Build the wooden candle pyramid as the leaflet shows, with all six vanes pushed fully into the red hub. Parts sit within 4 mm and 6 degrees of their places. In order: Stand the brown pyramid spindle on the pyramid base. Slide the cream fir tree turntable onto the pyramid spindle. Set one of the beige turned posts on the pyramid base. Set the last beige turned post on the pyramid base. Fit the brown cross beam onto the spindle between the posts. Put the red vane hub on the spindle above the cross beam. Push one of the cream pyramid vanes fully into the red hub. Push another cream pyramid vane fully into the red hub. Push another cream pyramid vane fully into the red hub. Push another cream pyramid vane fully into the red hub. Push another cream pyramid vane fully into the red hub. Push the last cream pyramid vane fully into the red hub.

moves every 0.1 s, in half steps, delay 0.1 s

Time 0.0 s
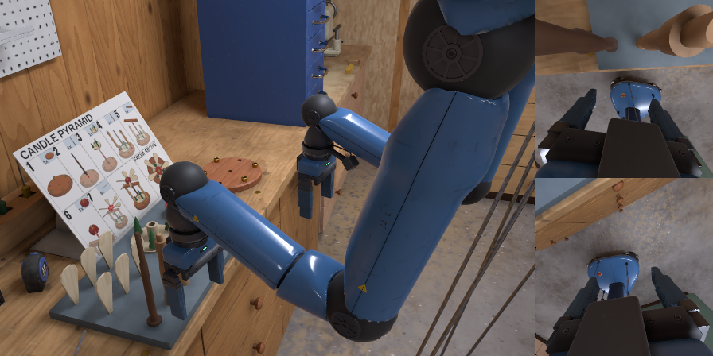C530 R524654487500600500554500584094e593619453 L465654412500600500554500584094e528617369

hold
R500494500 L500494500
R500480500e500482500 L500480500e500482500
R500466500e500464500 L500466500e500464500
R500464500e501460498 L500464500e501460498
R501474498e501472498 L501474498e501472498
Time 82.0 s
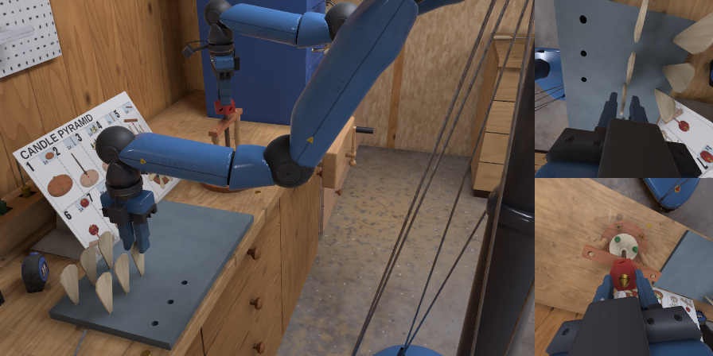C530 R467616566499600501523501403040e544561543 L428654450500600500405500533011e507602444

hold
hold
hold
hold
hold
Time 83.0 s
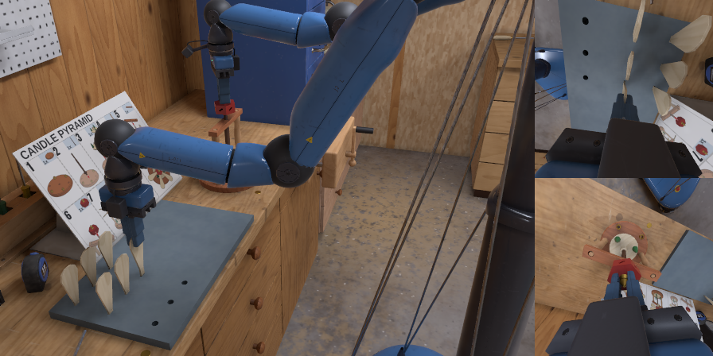C530 R467616566499600501523501403015e544561543 L428649450500600500405500533003e507602444

L507442523511506502500
L512458542521512503500
L516474556528516503500
L519482562531516502500
L521486563533516503500
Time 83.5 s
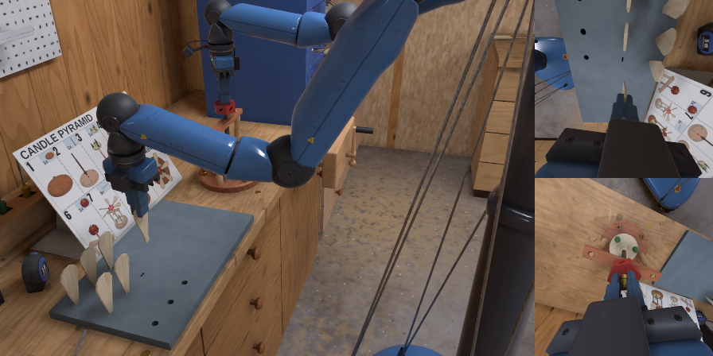C530 R467616566499600501523501403015e544561543 L431636462498598520410490542003e508602444

L519486562532516505500
L519484562532516505500
L521484563532518505500
L521484563532518505500
L520482561533516503500
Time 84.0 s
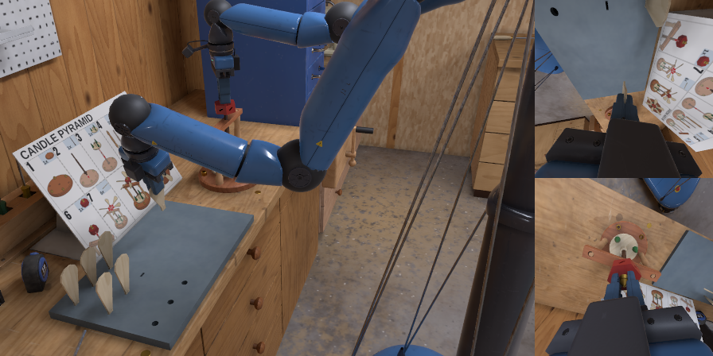C530 R467616566499600501523501403015e544561543 L436632479499588548418471550003e513605444

L520482561533516503500
L522482562532516505500
L520482561532516505500
L521480559532518505500
L523480560532518505500
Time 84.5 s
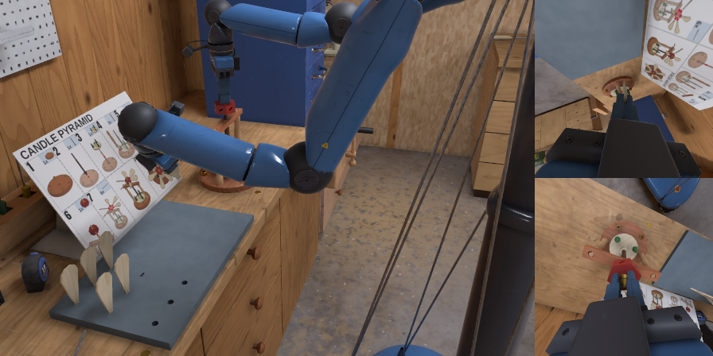C530 R467616566499600501523501403015e544561543 L442627496505569572428453551003e516606445

L523482560531516502500
L523482560531516502500
L521480559532516505500
L522480557532516505500
L523480555532516505500
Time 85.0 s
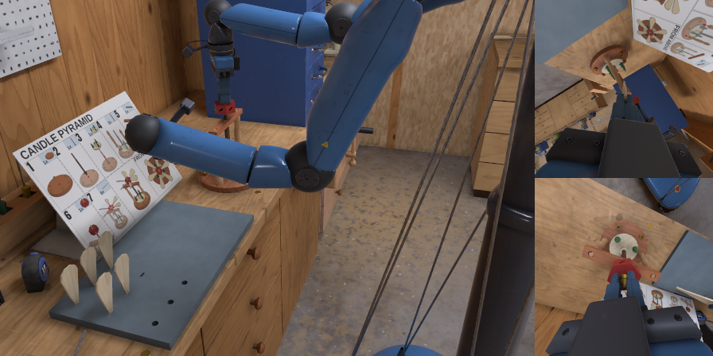C530 R467616566499600501523501403015e544561543 L448622513516546588438435545003e517606447

L523478555532516505500
L522478557532516505500
L522480557530516504500
L523482555528516503500
L522486553524512503500
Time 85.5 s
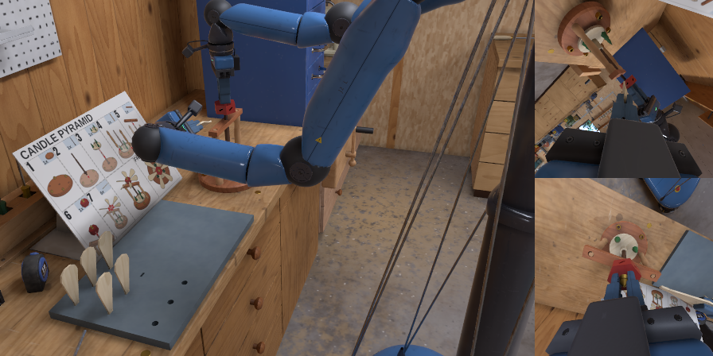C530 R467616566499600501523501403015e544561543 L454616528528520594447422533003e514604451

L520496549515506502500
L515500534506504501500
L507500516
L501500503
hold
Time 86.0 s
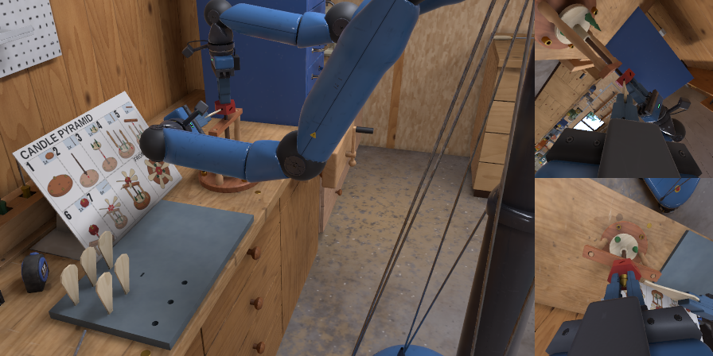C530 R467616566499600500523501403015e544561543 L457616536532514594449419529003e513604454

hold
hold
hold
L501500505
L504502509
L503502511
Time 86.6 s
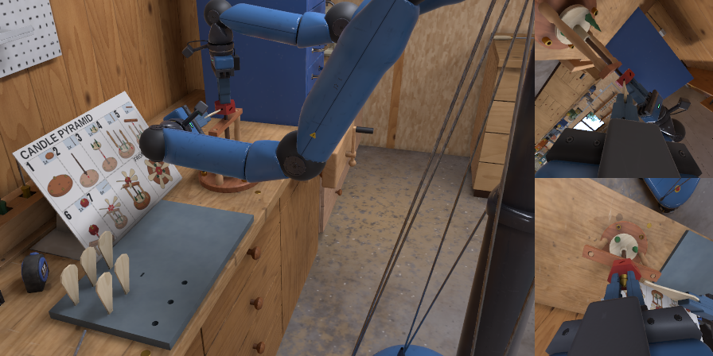C530 R467616566499600501523501403015e544561543 L457616537532514594449419529003e513604454

L503502511501500498500
L503502511
L505502512
L505502512
L504502509
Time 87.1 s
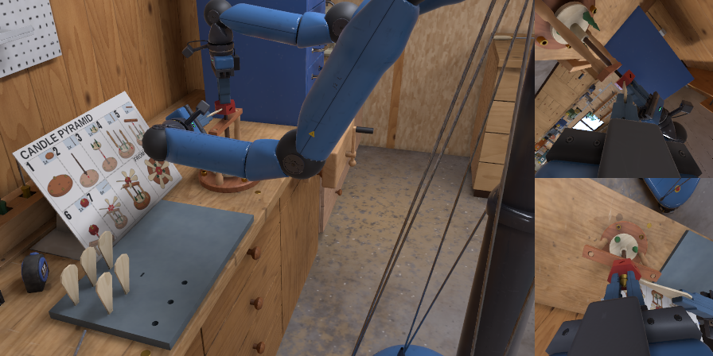C530 R467616566499600501523501403015e544561543 L458617540532513594449419529003e513604455

L504500509
L504500509
L505502512
L503502511
L501500505
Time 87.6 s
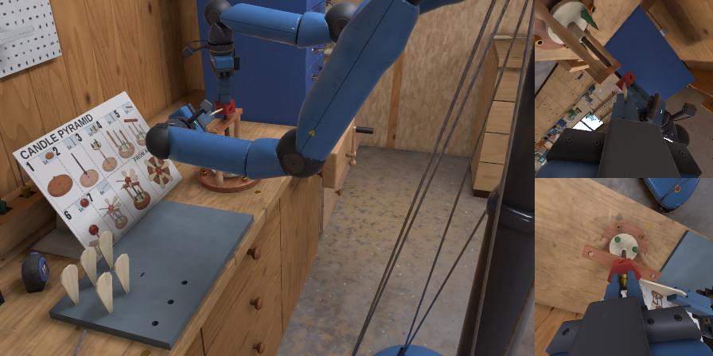C530 R467616566499600501523501403015e544561543 L459617542532513594449419529003e514603456

hold
hold
L502500501500500500522
hold
hold
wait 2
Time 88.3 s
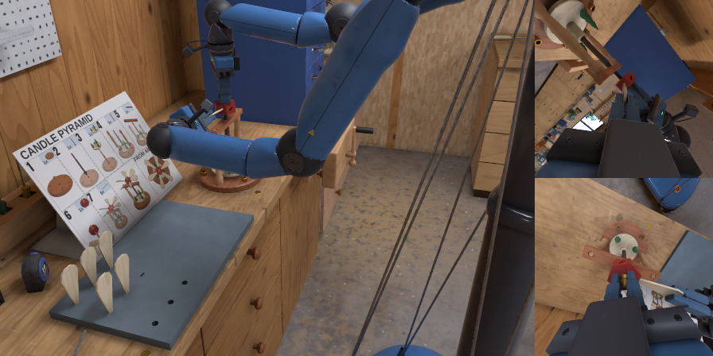C530 R467616566499600501523501403015e544561543 L459617543532513594449419529014e514603456

hold
L495496485
L486494461
L475496439496496500500
L465502421487492499500
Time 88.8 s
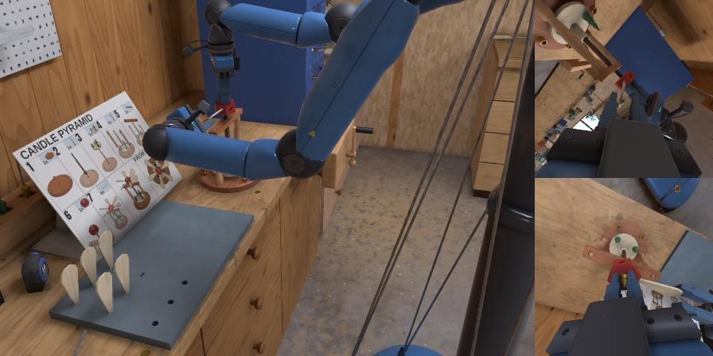C530 R467616566499600500523501403015e544561543 L457617538532514594449419529025e513604455

L461510421479490497500
L460518435473486495500
R500500500500496500500 L461524447468484495500
R499500502500486500500 L464524451468484495500
R499500502500478500500 L464524451468484495500
